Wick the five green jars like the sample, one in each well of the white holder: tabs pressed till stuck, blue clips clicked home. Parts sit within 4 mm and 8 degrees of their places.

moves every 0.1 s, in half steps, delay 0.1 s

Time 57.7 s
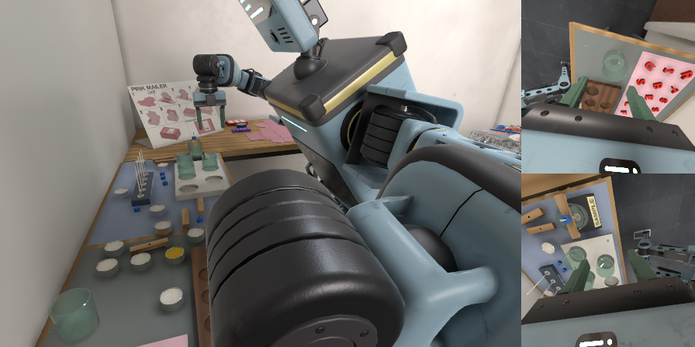C524 R454564507500600500596500529070e489534571 L503578273496599513404500471070e576537293

R501492527 L497520495500500500500
hold
hold
L500500500
R500500500
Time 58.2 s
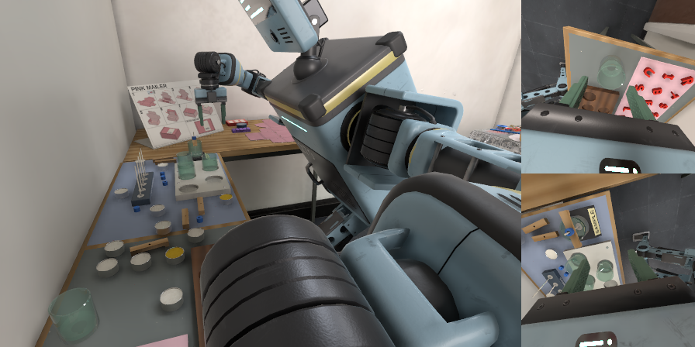C524 R454563510500600500596500529070e492534572 L503580273496599513404500471070e576537293

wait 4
L496502499
L491504496
L493510496
L496518499
L500530500
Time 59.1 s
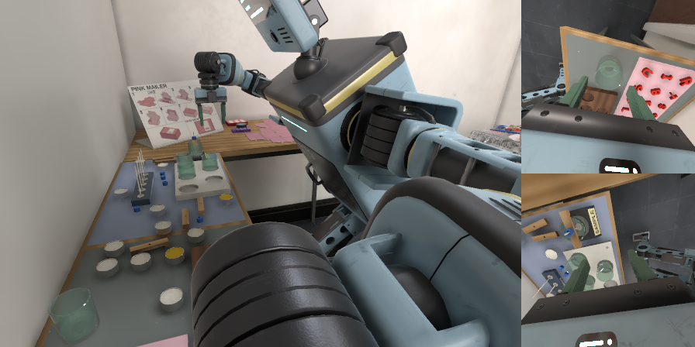C524 R454563510500600500596500529070e492534572 L501582272497599513404501471070e575538293

L502538501
L500538500
L500532500
L500522500
L500512500
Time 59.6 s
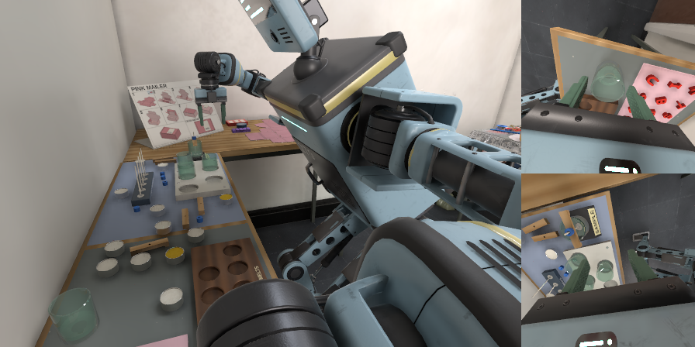C524 R454563510500600500596500529070e492534572 L501591272497599513404501471070e575539293

L500506500
hold
hold
hold
L500498500500500500474
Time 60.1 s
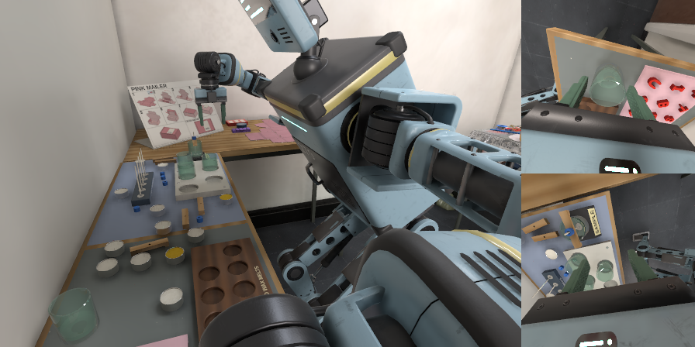C524 R454563510500600500596500529070e492534572 L501592272497599513404501471070e575539293

hold
hold
hold
L500488500
L500464500
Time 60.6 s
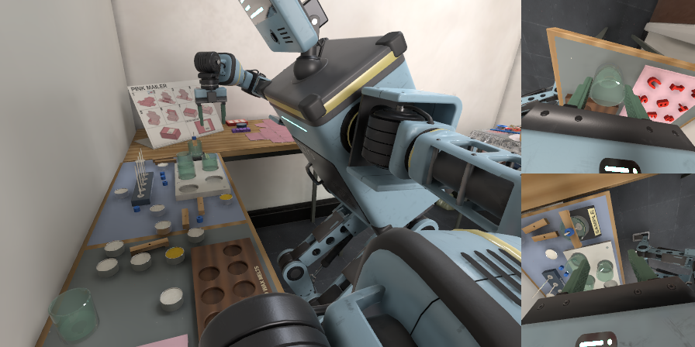C524 R454563510500600500596500529070e492534572 L501590272497599513404501471055e575539293

L499438504499500502500
L496416509
L490414530
L480428559
Re500502500 L472448582e484484500
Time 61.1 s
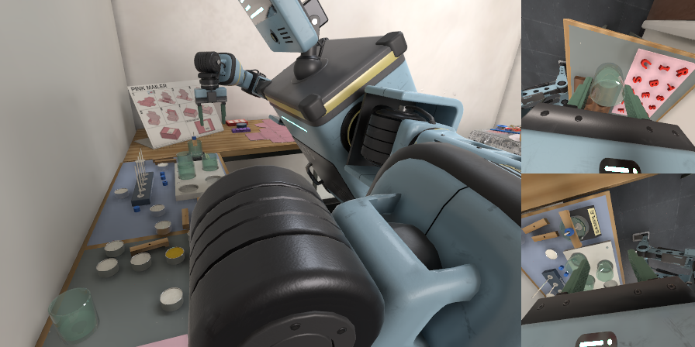C524 R454563510500600500596500529070e492534572 L499572279495599513404499471055e573536293

L469462593e479482501
L468472599
L467482601
L465486600
L467490601
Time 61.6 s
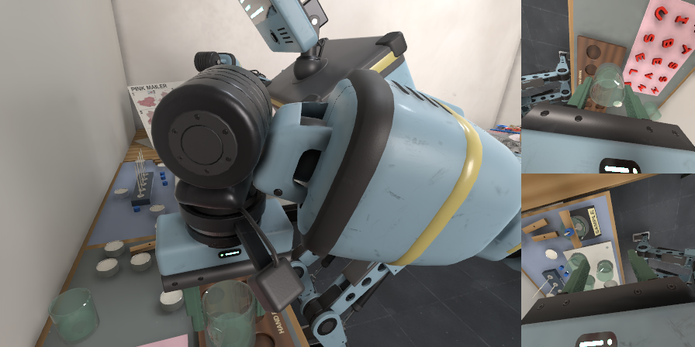C524 R454563510500600500596500529070e491535572 L490565305496599513404500471055e566532292

L467492601
L465496600e449474505
L465498600e442474507
L467498601e437478510
L467500601
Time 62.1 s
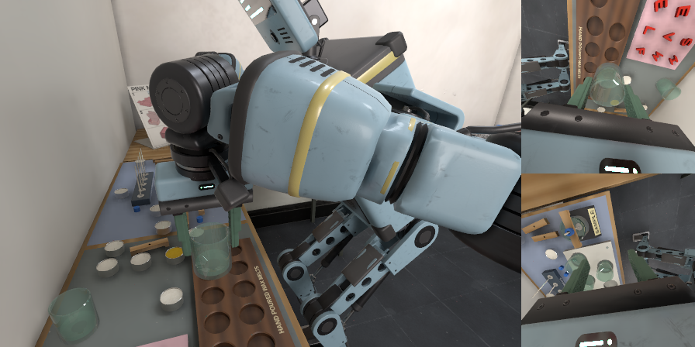C524 R454563510500600500596500529070e491535572 L481564333496599513404500471055e551527294

L467502601
L467504603
L465504602e420478530
L465504600e420476537
L468506599e420478543
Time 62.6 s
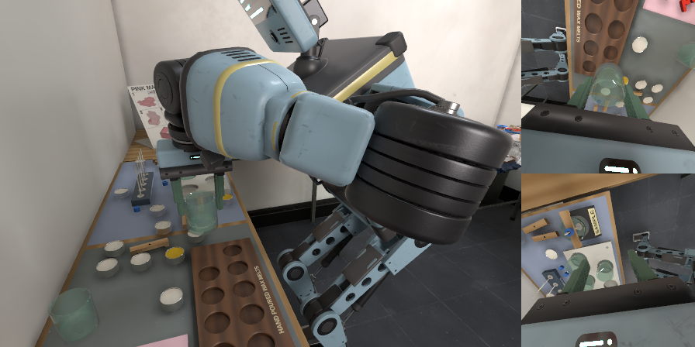C524 R454563510500600500596500529070e491535572 L471565360496599513404500471055e529521301

L468508599e418482551
L465508600e419482557
L465510600
L465512600
L467512601500500500500
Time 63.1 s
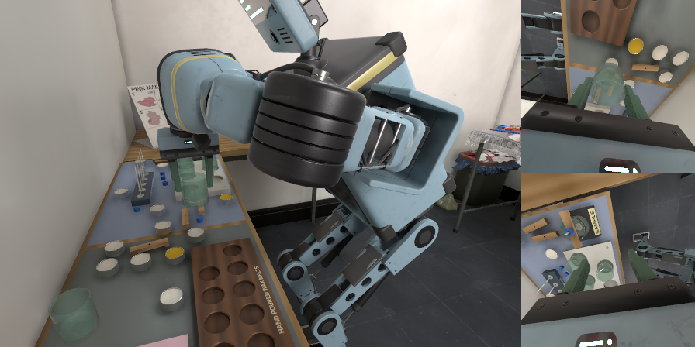C524 R454563510500600500596500529070e491535572 L461568390496599513404500471055e508518317

L467512601
L466512599e439494581
L465516600e445496585
L468516599e450502586
L468518599e456506588
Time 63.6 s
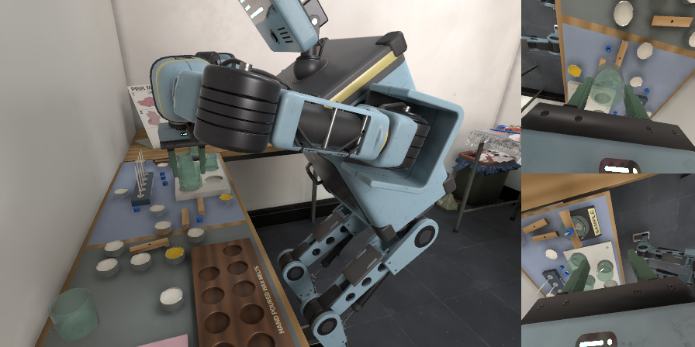C524 R454563510500600500596500529070e491535572 L453571415496599513404500471055e491517340

L466520599e461508593
L466524599
L470528589
L476530576
L482528553
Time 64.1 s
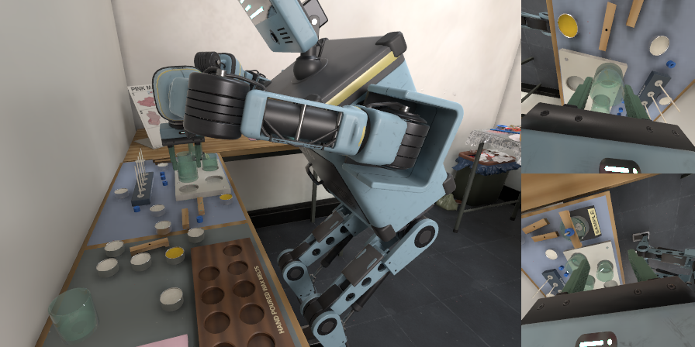C524 R454563510500600500596500529070e491535572 L444578440496599513404500471055e482521364

L489524526
L496518507
hold
hold
hold
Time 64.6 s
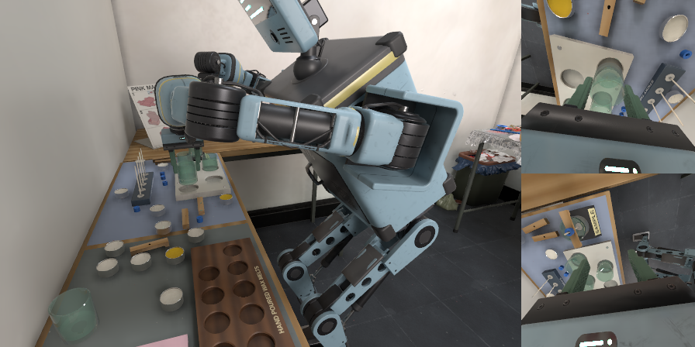C524 R454563510500600500596500529070e491535572 L443582443496599513404500471055e481524368

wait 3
L496510499
L494520498
L496528499
L500530500
L500526500
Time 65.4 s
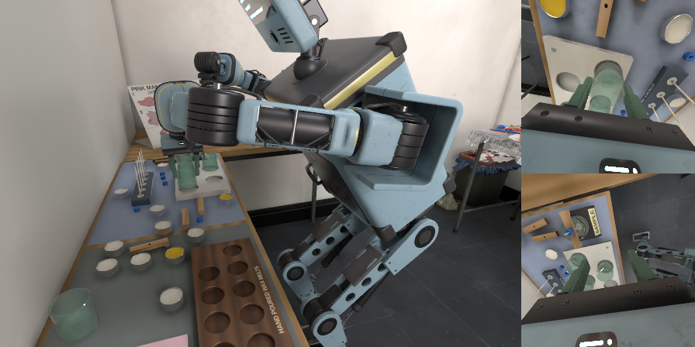C524 R454563510500600500596500529070e491535572 L442589443496599513404500471055e481527368

L500518500
L501512498
L501508498
L500504500
hold
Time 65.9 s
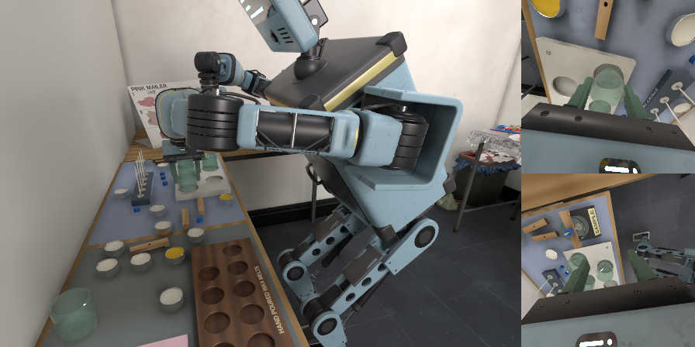C524 R454563510500600500596500529070e491535572 L442591443496599513404500471055e480528368

hold
L500500500
hold
hold
hold
L500500500500500500515
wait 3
L500492500
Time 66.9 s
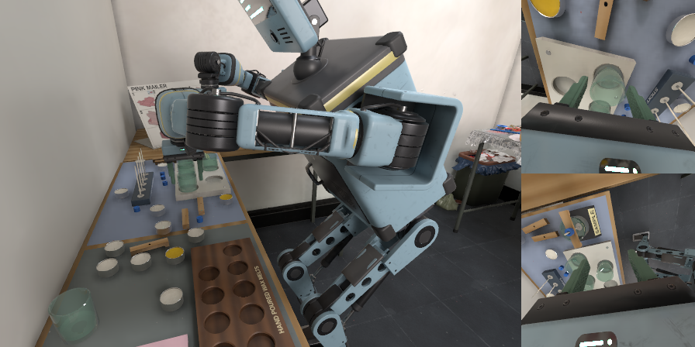C524 R454563510500600500596500529070e491535572 L442591443496599513404500471070e480528368

L500472500
L501448498
L498426491
L496420474502498501500
L493436442504492501500
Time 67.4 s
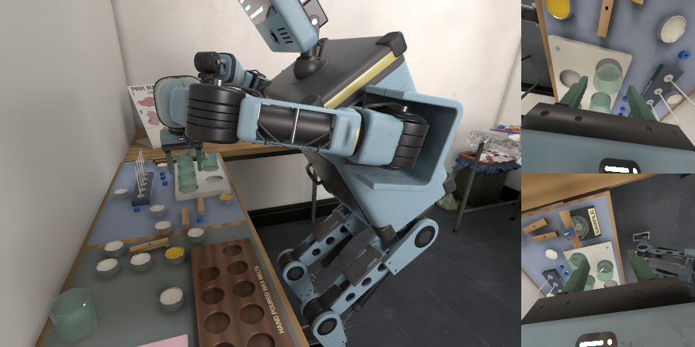C524 R454563510500600500596500529070e491535572 L442576441495599514404500471070e482521365

L488456414506488502500
L485472401506488502500
L487484399506488502500
L487490399506488502500
L486494397506488502500e536502418
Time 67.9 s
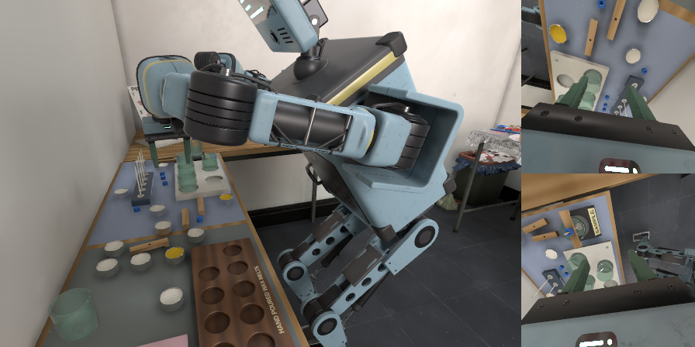C524 R454563510500600500596500529070e491535572 L439569418492598518408500461070e489520343

L486498397506486502500
L485500399505486503500
L485502399505488503500
L485504399505488503500
L486506397506486502500
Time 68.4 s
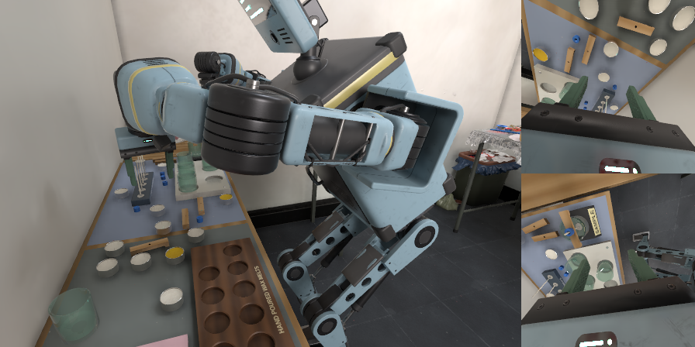C524 R454563510500600500596500529070e491535572 L435568390487597522413500451070e500523323

L486508397506488502500e545512448
L485508399505488503500
L485510399505488505500
L485512399505488503500
L485514399505486503500
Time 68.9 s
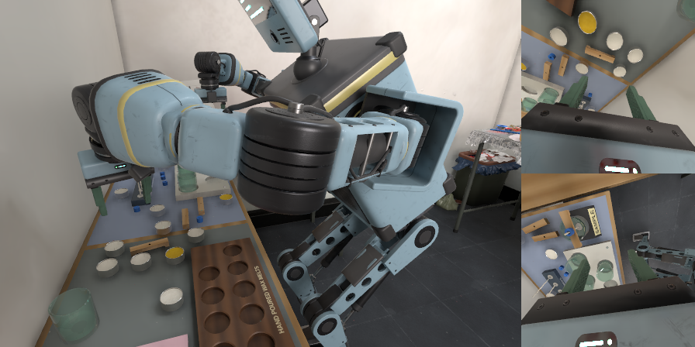C524 R454563510500600500596500529070e491535572 L432570362481595526419500441070e511527311

L485516401505486505500
L485518399503488505500
L485522399503488503500
L485526407505486503500e518514486
L488532420505486505500
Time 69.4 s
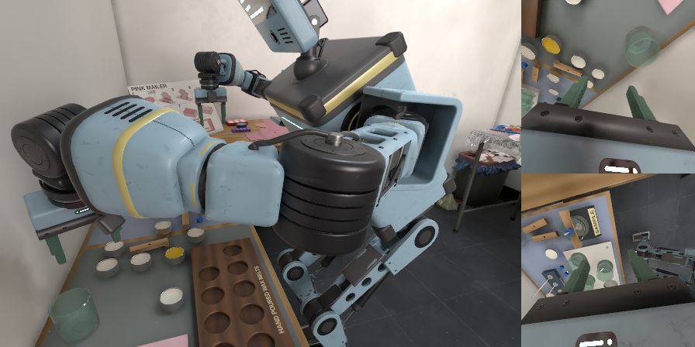C524 R454563510500600500596500529070e491535572 L428576333474592528428501430070e518533306

L491532442503490505500
L496528470501494502500
L498520491
hold
L500502500
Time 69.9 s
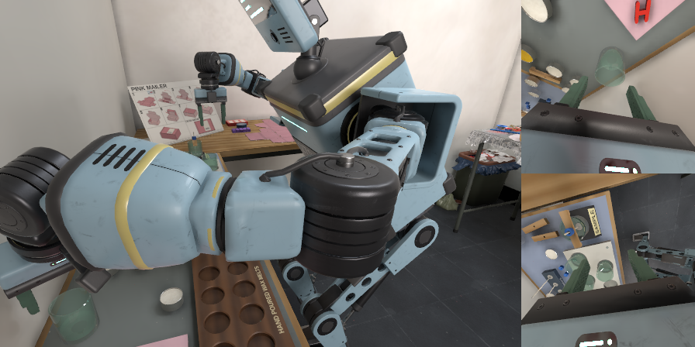C524 R454563510500600500596500529070e491535572 L427583324471591528432500427070e520536304

hold
hold
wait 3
L500512500
L498524499500502500500
L498536499
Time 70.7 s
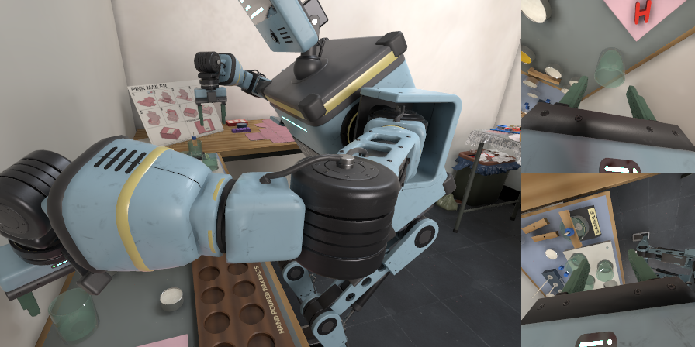C524 R454563510500600500596500529070e491535572 L427584324470591528432500427070e520537304

L500540500
L502532501
L500520500
hold
hold
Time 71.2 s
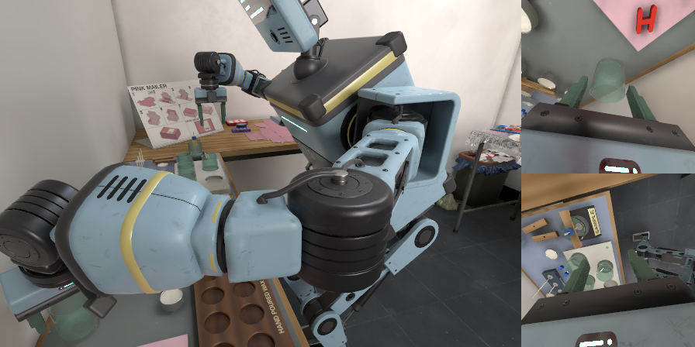C524 R454563510500600500596500529070e491535572 L426592324471591528431500427070e519540304

hold
L500500500500500500474
hold
hold
hold
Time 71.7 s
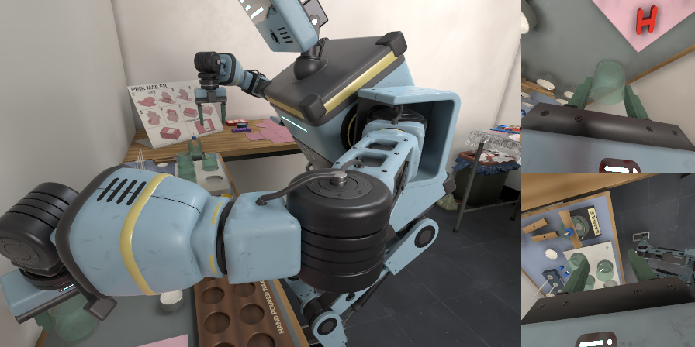C524 R454563510500600500596500529070e491535572 L426592324471591528431500427055e519540304

L500488500
L500464500
L501436502
L502416509
L505410526500502500500e501458502
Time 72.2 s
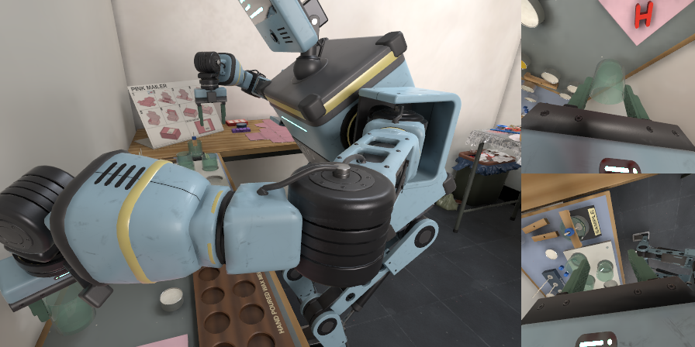C524 R454563510500600500596500529070e491535572 L427580325471591528431500427055e520535304

L512420555500506500500e503458503
L519438577500510500500
L522452591500512500500
L524468597500512500500
L525476600500510500500
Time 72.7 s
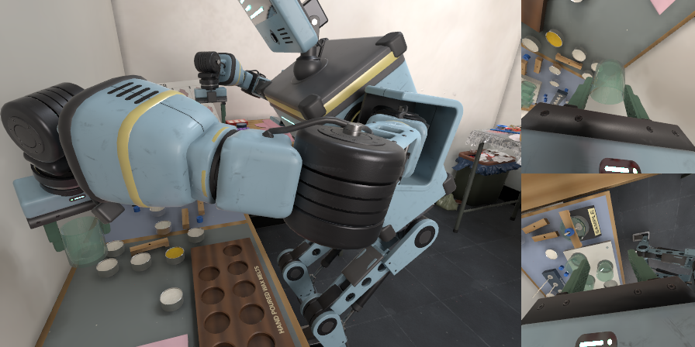C524 R454563510500600500596500529070e491535572 L431564346473591530425499433055e519527306

L525482602502510501500
L526486604502512501500e479484517
L525490602500512500500e476484521
L526492604500510500500e473484524
L524498604501510498500e470486527
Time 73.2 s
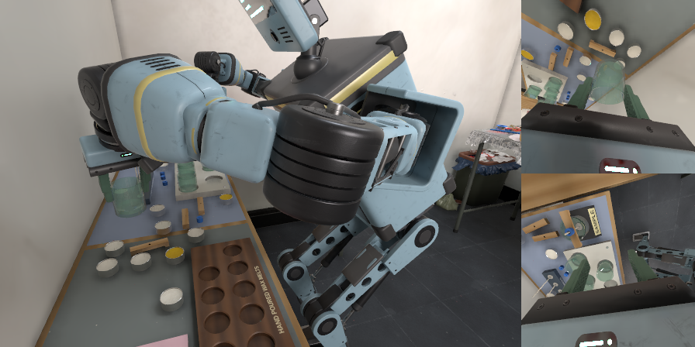C524 R454563510500600500596500529070e491535572 L437561371475591532420499440055e513523311

L524498604502510499500
L525502602502512501500
L525504602500512500500
L526506604500510500500
L526508604500510500500e460486551
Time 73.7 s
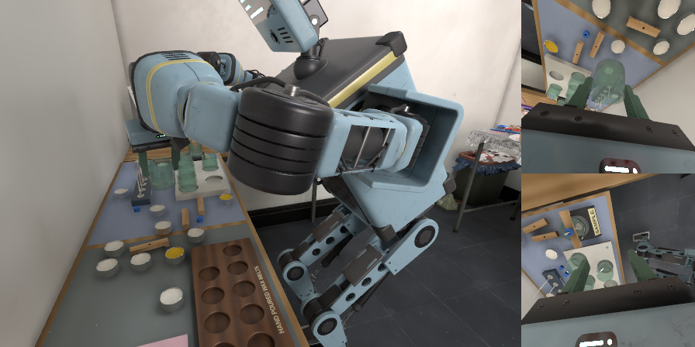C524 R454563510500600500596500529070e491535572 L445562402479591535414500449055e502521321

L525510602502510501500e460486556
L525512602502512501500
L525514600500512500500
L525518600500510500500
L525520602500510500500
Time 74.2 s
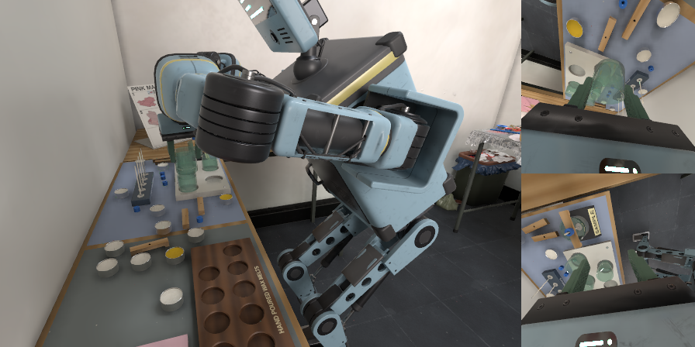C524 R454563510500600500596500529070e491535572 L451565427483591537409500458055e491519338

L523524599502510501500
L524530597502510501500
L524536595500510500500e474506582
L523542587500510500500
L517544569502512501500
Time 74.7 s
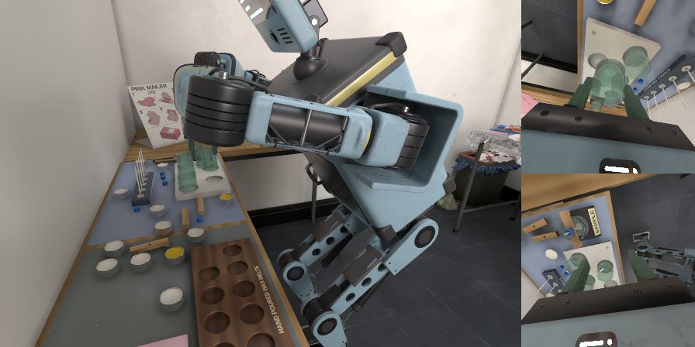C524 R454563510500600500596500529070e491535572 L457574454487591538406500467055e483521360

L510540540502508501500
L506534518500504500500
L501520504
L500510500
hold
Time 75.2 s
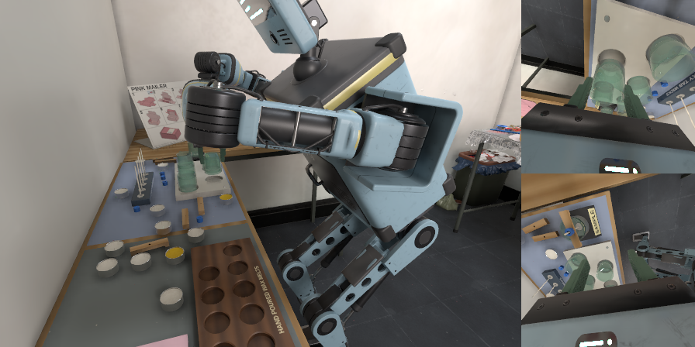C524 R454563510500600500596500529070e491535572 L459582462488591539404500471055e481526365

hold
hold
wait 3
L500508500
L500518500
L502526501
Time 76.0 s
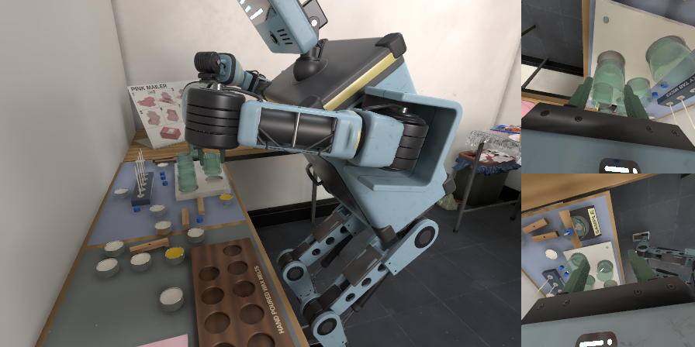C524 R454563510500600500596500529070e491535572 L459584461488591539404500471055e481527365

L500530500
L500526500
L500518500
L500510500
L501508498
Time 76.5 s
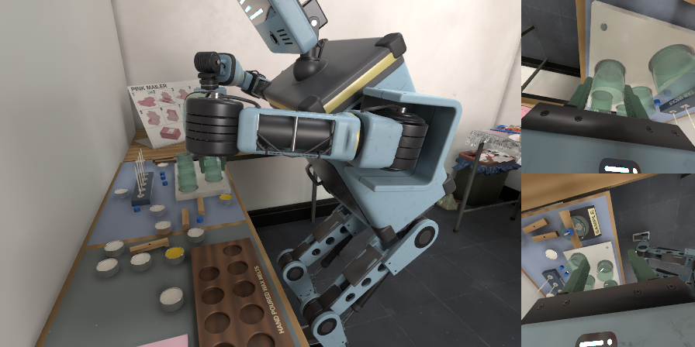C524 R454563510500600500596500529070e491535572 L459590462488591539404500472055e481530365

hold
hold
R500500500500498500460 L500500500500500500515
R500500500500498500460
R500500500500500500460
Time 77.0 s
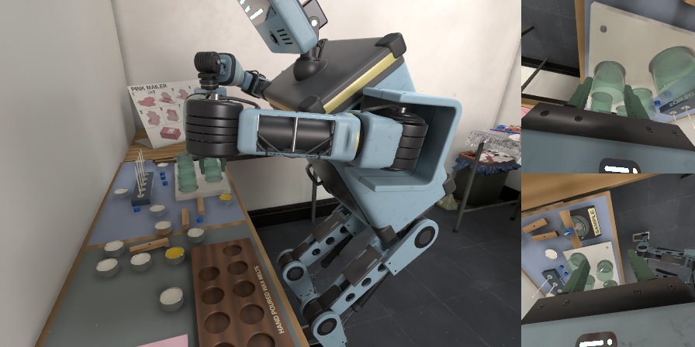C524 R454563510500600500596500530047e491535572 L459591461488591539404500471070e481530365

R500500500500500500460
hold
hold
hold
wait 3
L500496500
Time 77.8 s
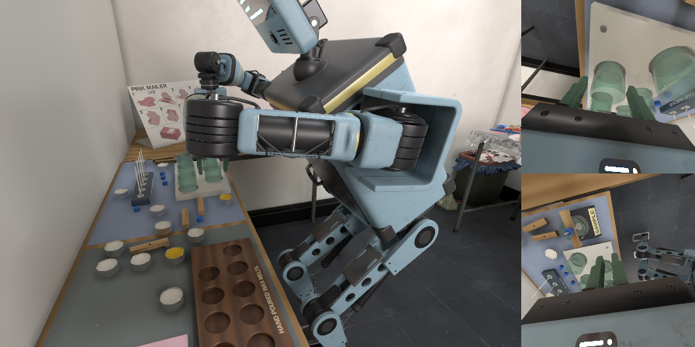C524 R454563510500600500595500530014e491535572 L459591461488591539404500471070e481530365

L500476500
L500450500
L501424496
L504408486e512448487
L515412460496500499500
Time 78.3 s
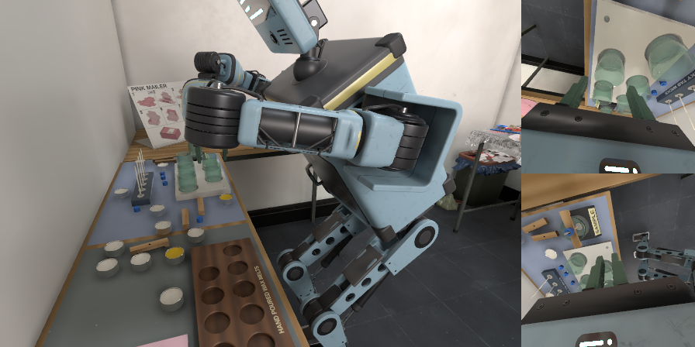C524 R454563510500600500596500530014e491535572 L459575460488591539404500471070e482522363

L525428430492500498500
L532446409490500497500
L536462402490500497500
L537474398490500497500
L538482394491500496500e544486412
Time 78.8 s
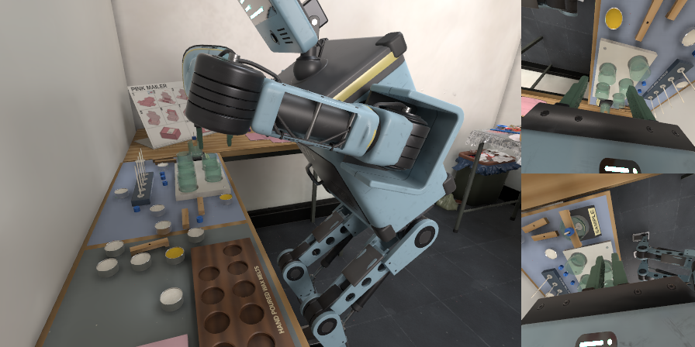C524 R454563510500600500595500530014e491535572 L468561437489594532404499471070e490513344

L539486390491500496500e551490410
L539490392490500497500e553496417
L539494392490500497500e559500418
R496500499 L539498392491500496500
R483498487 L539500392489500495500
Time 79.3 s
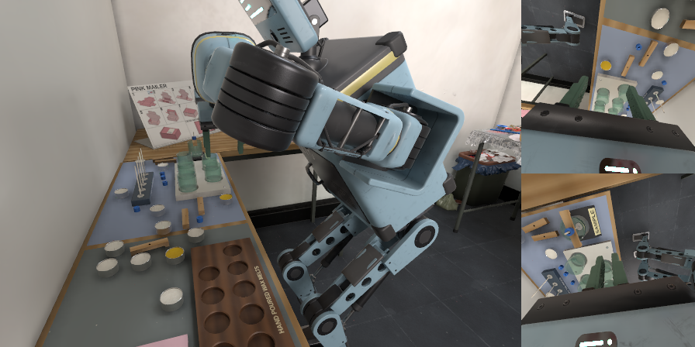C524 R453563510500600500596500530014e491535572 L480558405492597524404499471070e506513321

R464496472 L539502390489500495500
R443494456 L539502390490500497500e582516431
R429494446 L539504392491500496500e587514436
R421494440 L539504390491500496500
R419496439500502500500 L539506392490500497500
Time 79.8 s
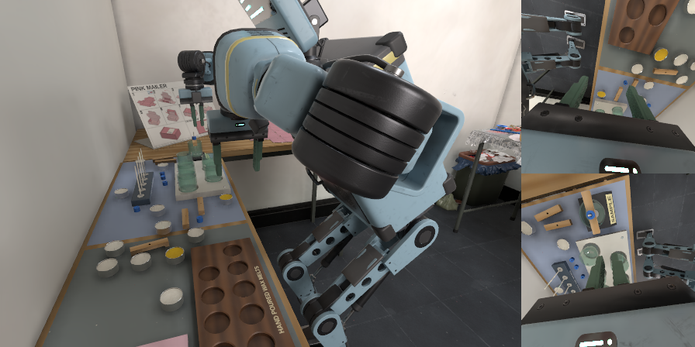C524 R438562498500600500595500530014e475531561 L489559379495598517404500471070e528517303

R417498437 L539508392488500497500
R418498435e437482432 L539506392488500497500
R417500437 L539508392491500496500
R419500439 L538508394491500496500
R419506437 L536510394490500497500
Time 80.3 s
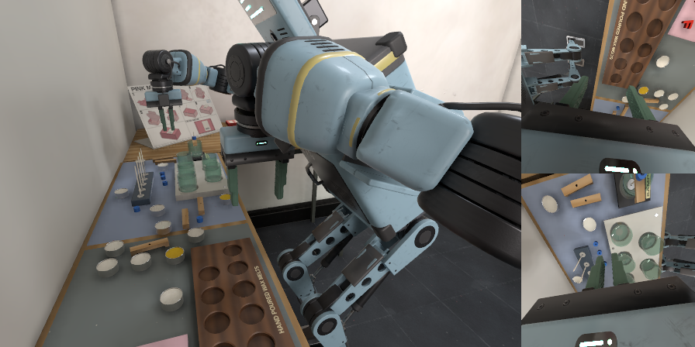C524 R416561481501600500596499529014e458528542 L500561350497600508404500471070e554527293

R419512439 L536510394490500497500
R431522449 L534510403490500497500
R446528461 L530508419490500497500
R468528479 L522506440492500498500
R487524493 L516504457
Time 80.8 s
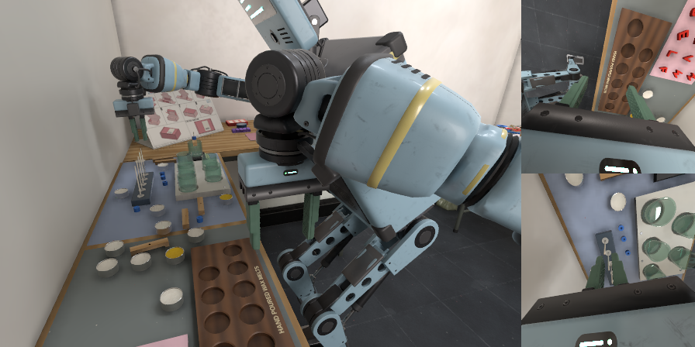C524 R400567468501600500596499529014e449529525 L509563326499600501404500471070e574534293

R498514499 L508502477
hold
hold
hold
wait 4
R500510500
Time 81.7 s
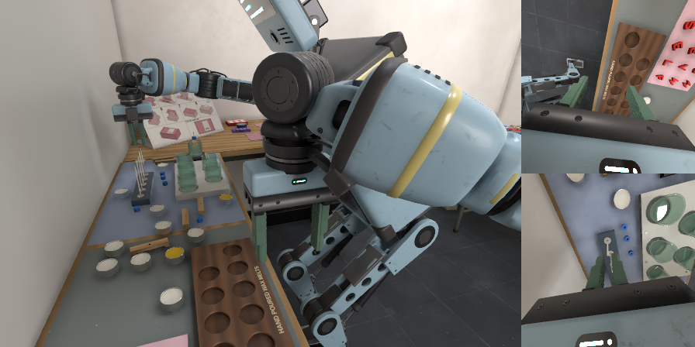C524 R400569468500600500596500529014e449530526 L510563323500600500404500471070e576535293

R499520502
R499536502502500501500
R500546500
R500544500
R502538501
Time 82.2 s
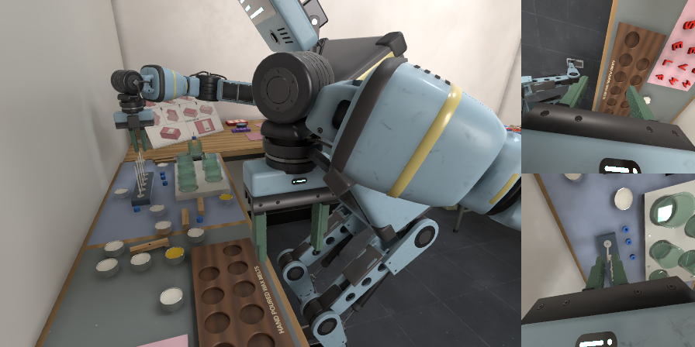C524 R400577468500600501596500529014e449534527 L510563324500600500404500471070e576535293

R502526501e499504502
R500516500
R500506500
hold
R500500500
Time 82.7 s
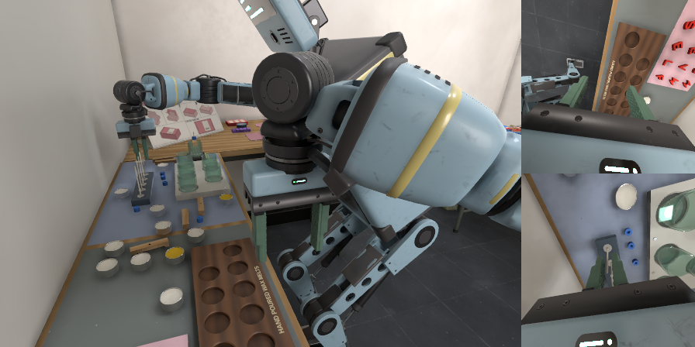C524 R400582469500600501596500529014e449535527 L510563324500600500404500471070e576535293

hold
R500500500500500500486
hold
hold
hold
R500496500
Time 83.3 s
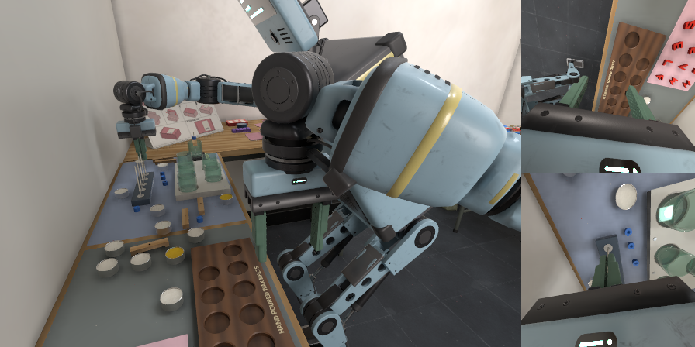C524 R400582469500600501596500529002e449535527 L510563324500600500404500471070e576535293

R502478501
R507456504
R525438517
R544432530
R561440543
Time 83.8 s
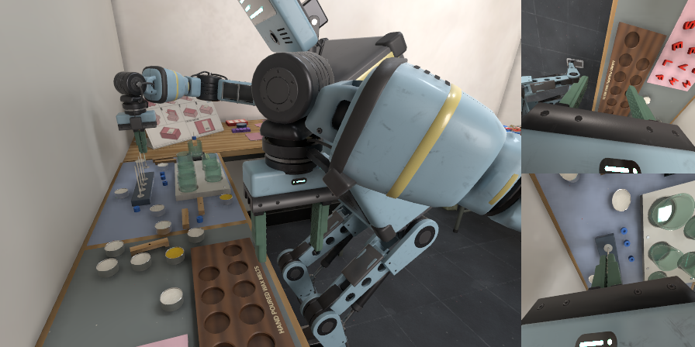C524 R404572471500600501596500529002e451530532 L510563323500600500404500471070e576535293

R572454550
R579468554499500498500
R581482554
R570502549e546502560
R556518540
